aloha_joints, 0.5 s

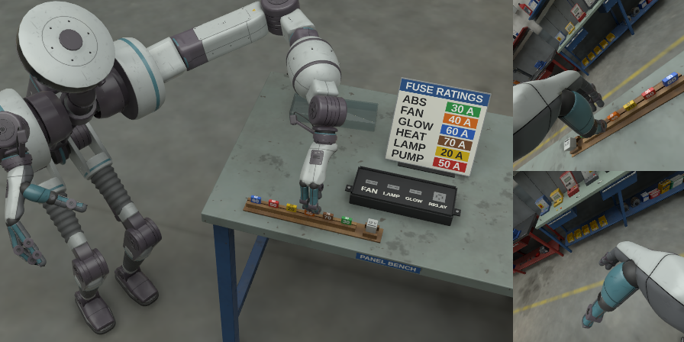R joints 21 110 54 141 -94 89 -14, 570 -280 332, 70 41 -59, 22 -90 -37, 119, tips 21 -14 152, 30 130 154, 6 130 155. L joints -8 107 43 108 117 -46 -38, 710 374 88, 15 4 -99, -53 85 -5, 30, tips 21 -32 153, 34 -83 155, 9 -83 155. Torso joints 283. Base. Camera 1579 -543 1494, -54 44 -72, 64 77 -1
[-0.137, 1.872, 0.757, 1.887, 2.042, -0.810, -0.664, 0.26, 0.021, -0.032, 0.153, 0.034, -0.083, 0.155, 0.009, -0.083, 0.155, 0.363, 1.928, 0.942, 2.460, -1.644, 1.553, -0.240, 1.00, 0.021, -0.014, 0.152, 0.030, 0.130, 0.154, 0.006, 0.130, 0.155, 0.283, 0.000, 0.000, 0.000]

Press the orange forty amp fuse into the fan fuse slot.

[-0.164, 1.853, 0.721, 1.938, 1.986, -0.742, -0.640, 0.10, 0.021, -0.040, 0.153, 0.034, -0.071, 0.155, 0.009, -0.071, 0.155, 0.363, 1.928, 0.942, 2.460, -1.644, 1.553, -0.240, 1.00, 0.021, -0.014, 0.152, 0.030, 0.130, 0.154, 0.006, 0.130, 0.155, 0.283, 0.000, 0.000, 0.000]
